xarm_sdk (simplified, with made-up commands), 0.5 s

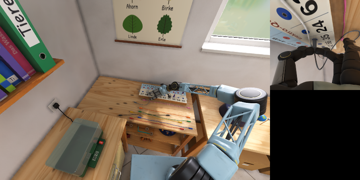R 847 30 69, 42 57 -71, -78 62 4, 0, tips 0 -13 156, 30 99 175, 0 8 158, -30 103 173. Base. Camera 19 207 932, 70 4 -72, 5 -100 0
arm.set_servo_cartesian([847.1, 30.5, 69.1, 177.0, 44.6, -130.5])
arm.set_gripper_position(0)
arm.move_thumb(0.0, -13.4, 155.8)
arm.move_index(30.3, 98.9, 175.2)
arm.move_middle(0.0, 7.9, 157.5)
arm.move_ring(-30.3, 102.9, 173.5)
base.move(0.0, 0.0, 0.0)

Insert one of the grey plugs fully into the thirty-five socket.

arm.set_servo_cartesian([842.3, 24.0, 76.2, 176.2, 44.6, -131.1])
arm.set_gripper_position(105)
arm.move_thumb(0.0, -22.7, 158.7)
arm.move_index(30.3, 122.9, 158.6)
arm.move_middle(0.0, 20.6, 160.2)
arm.move_ring(-30.3, 123.5, 158.2)
base.move(0.1, 0.0, 0.0)
